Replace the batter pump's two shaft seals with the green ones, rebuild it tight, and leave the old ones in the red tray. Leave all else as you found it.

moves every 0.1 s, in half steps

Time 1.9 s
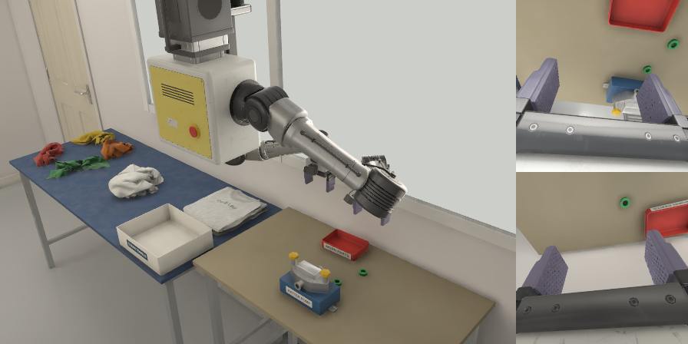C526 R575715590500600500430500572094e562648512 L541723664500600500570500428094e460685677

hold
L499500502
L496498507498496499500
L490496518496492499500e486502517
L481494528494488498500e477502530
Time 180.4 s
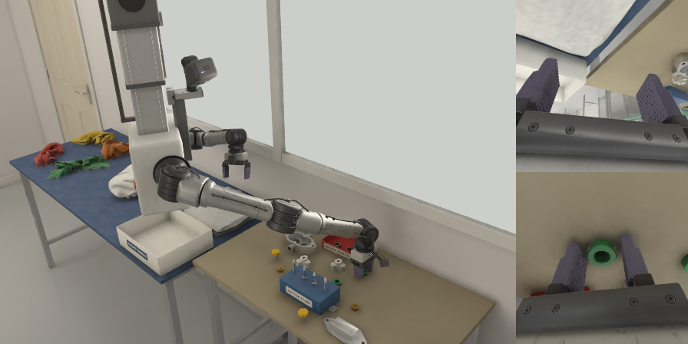C526 R576790613500600500428500431044e504710592 L456746733495594466592491461094e401725802

hold
hold
hold
hold
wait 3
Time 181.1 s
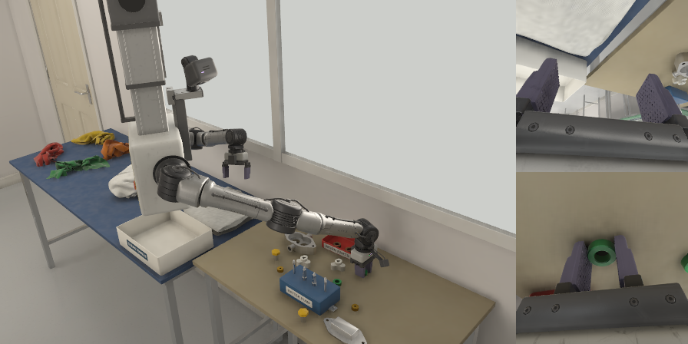C526 R576790613500600500428500431030e504710592 L456746733495594466592491461094e401725802

R500484500
R500466500
R501440498
R497424495
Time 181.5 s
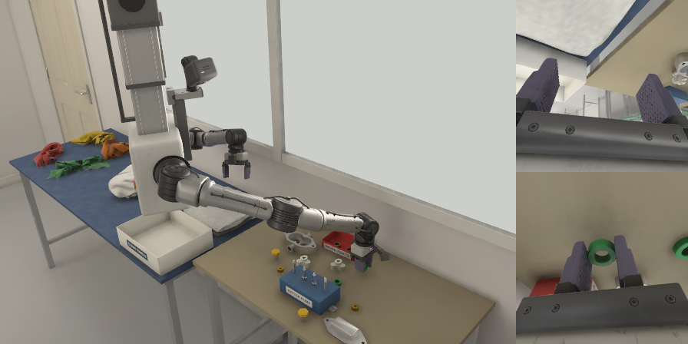C526 R576781613500600500428500431030e504706588 L456746733495594466592491461094e401725802

R479418485e496434428
R455428470
R426446451
R406462438
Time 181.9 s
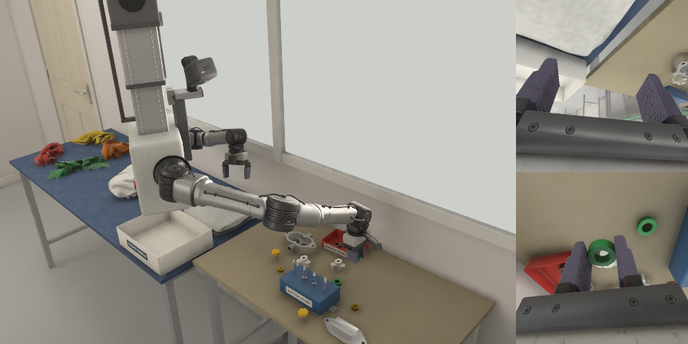C526 R565767606501600500428501431030e501694569 L456746733495594466592491461094e401725802

R394470433e439460380
R394468433 Le500500500
R397468433
R395472432
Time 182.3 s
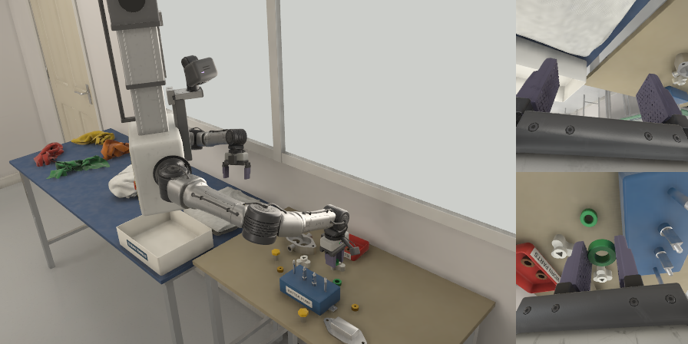C526 R546762594501600500428501431030e487687546 L456746733495594466592491461094e401725802

R400470436e418478414
R410480442
R440500462
R470518480
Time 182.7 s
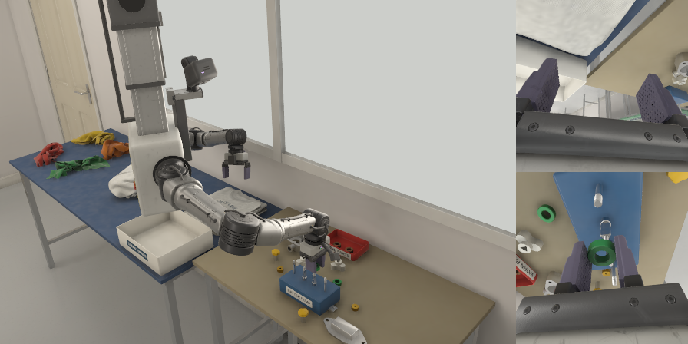C526 R528758583501600500427501431030e471685531 L456746733495594466592491461094e401725802

R491518495
hold
hold
hold
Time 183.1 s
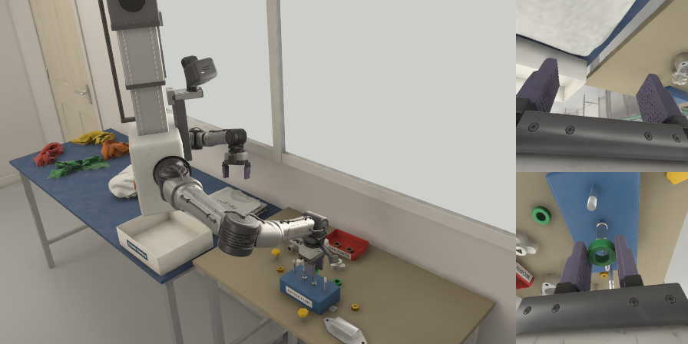C526 R527760582500600500428500431030e471685531 L456746733495594466592491461094e401725802

R500502500
R500506500
R500510500
R500510500
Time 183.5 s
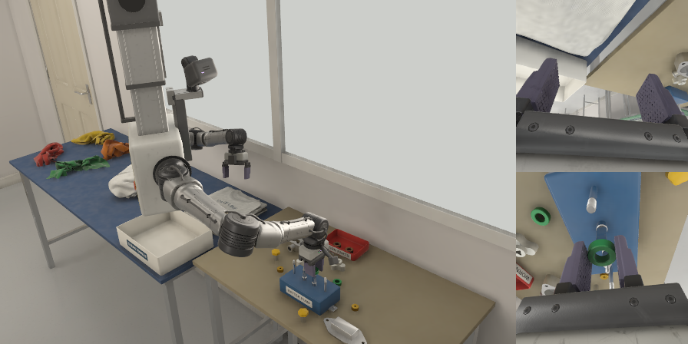C526 R527761582500600500428500431030e471686531 L456746733495594466592491461094e401725802

R500510500
R500512500
R500512500
R499512502
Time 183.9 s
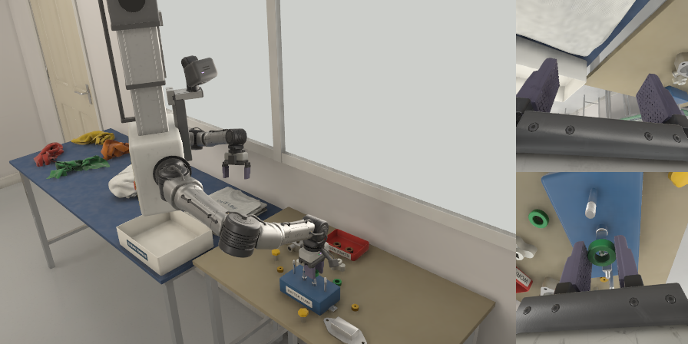C526 R527764582500600500427500431030e471686531 L456746733495594466592491461094e401725802

R497510500
R497512500
R497512500
R497514500
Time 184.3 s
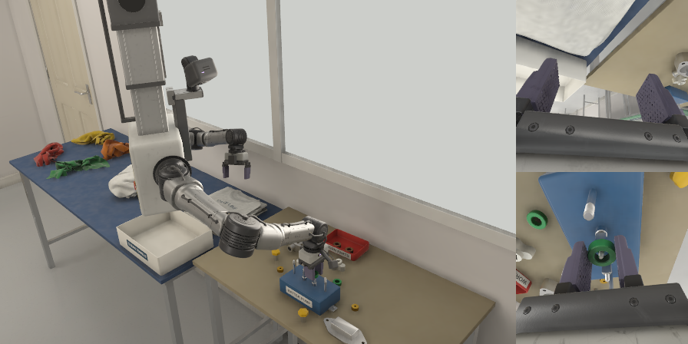C526 R527765582500600500428500431030e471687531 L456746733495594466592491461094e401725802

R497518500
R497522500
R494522500
R494522500
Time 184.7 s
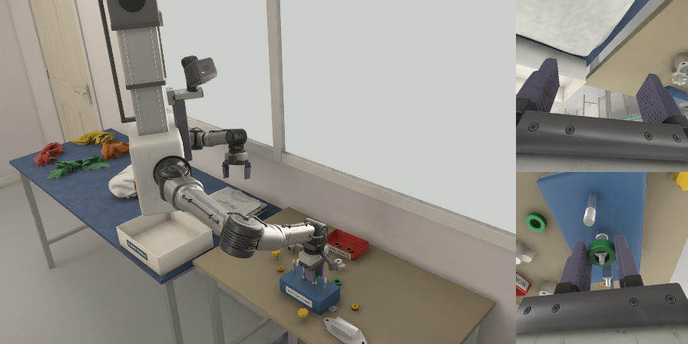C526 R527767582501600500428501431030e472687532 L456746733495594466592491461094e401725802

R494522500
R494522500
R494522500
R494524500
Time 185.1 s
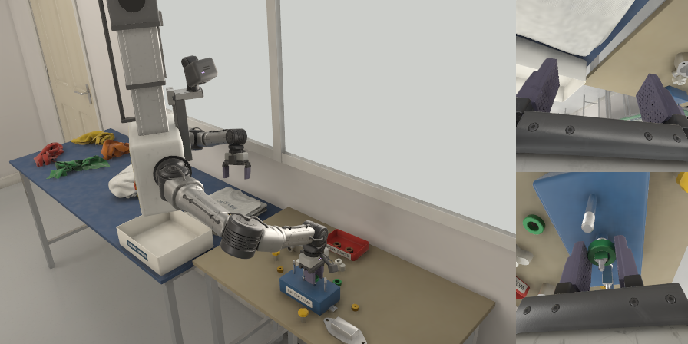C526 R527769582501600500428501431030e472688532 L456746733495594466592491461094e401725802

R494524500
R496522499
R494522500
R494522500
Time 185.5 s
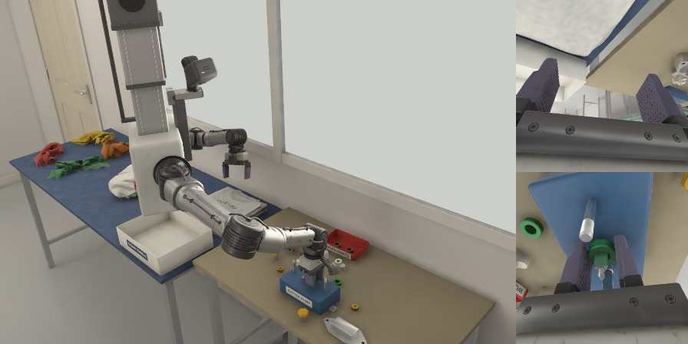C526 R527771582501600500427501431030e473689533 L456746733495594466592491461094e401725802

R494522500
R494522500
R494524500
R494524500
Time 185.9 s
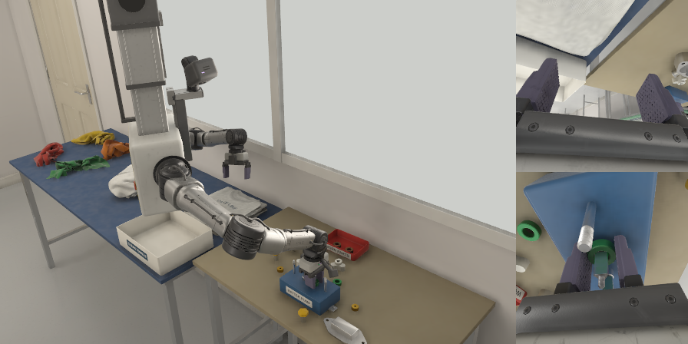C526 R527774582501600500428501431030e474690533 L456746733495594466592491461094e401725802

R494524500
R494522500
R494524500
R497502503
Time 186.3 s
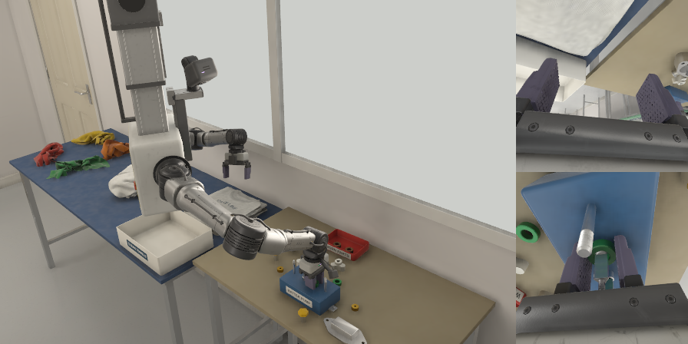C526 R527775582500600500427500431030e474690534 L456746733495594466592491461094e401725802

R496502502
hold
hold
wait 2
R497500500500500500512
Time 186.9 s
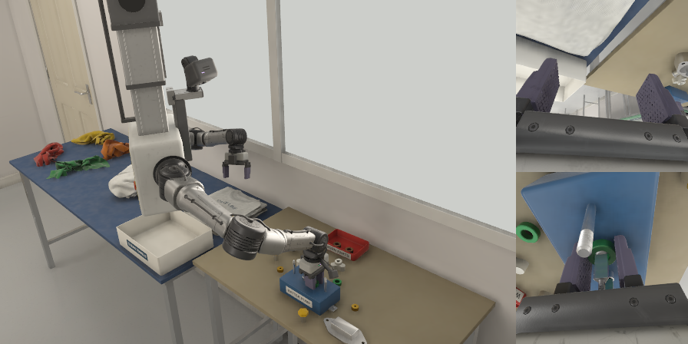C526 R527775582500600500427500431030e474690533 L456746733495594466592491461094e401725802

R500500500
hold
hold
hold
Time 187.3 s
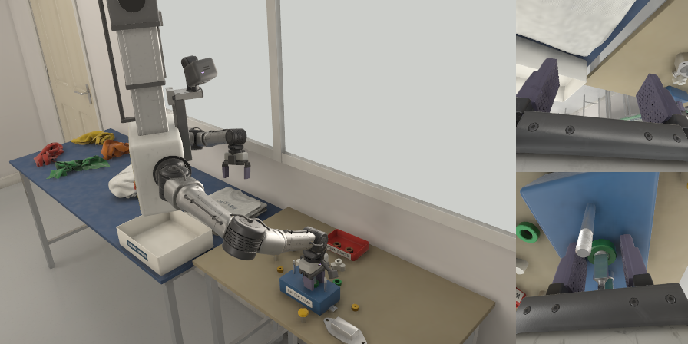C526 R527775582500600500427500431042e474690533 L456746733495594466592491461094e401725802

hold
hold
R500486500
R501466498
R501440498
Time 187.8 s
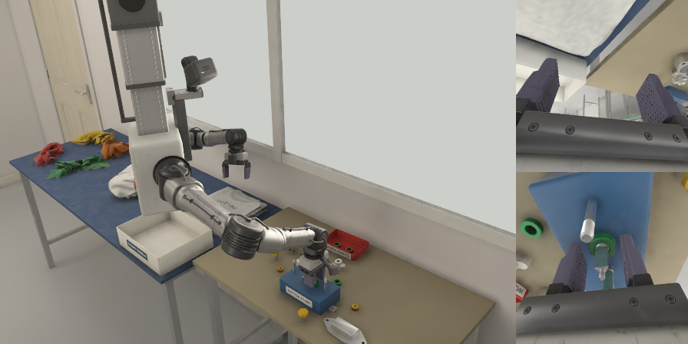C526 R527770582501600500427500431042e473689533 L456746733495594466592491461094e401725802

R503426503
R518424516
R537440531
R562480553e561494552
